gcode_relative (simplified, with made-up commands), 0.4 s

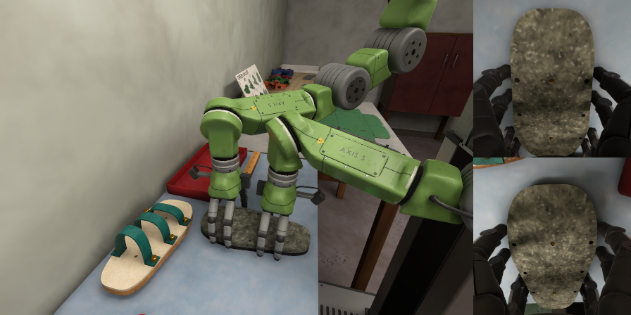R 420 119 804, -7 0 -100, -1 -100 0, 111, tips 19 -64 147, 18 64 146, -18 70 147, -18 -68 146. L 313 119 794, 3 0 -100, 2 100 0, 100, tips 18 58 147, 18 -58 146, -18 -60 147, -18 60 147. Base. Camera 285 569 1224, 23 -85 -47, -96 -27 2

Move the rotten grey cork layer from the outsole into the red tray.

T1 G91 G1 X-0.6 Y0.5 Z4.4 A0.2 B-0.9 C0.0 S92.1
T1 M100 (thumb) 0.0 15.2 2.0
T1 M100 (index) 0.0 -25.6 1.5
T1 M100 (middle) 0.0 -26.6 3.3
T1 M100 (ring) 0.0 27.0 2.9
T2 G91 G1 X-0.3 Y-0.4 Z-4.6 A0.0 B0.0 C0.0 S83.8
T2 M100 (thumb) 0.1 -2.3 0.7
T2 M100 (index) 0.0 3.3 0.5
T2 M100 (middle) 0.0 -1.9 -0.1
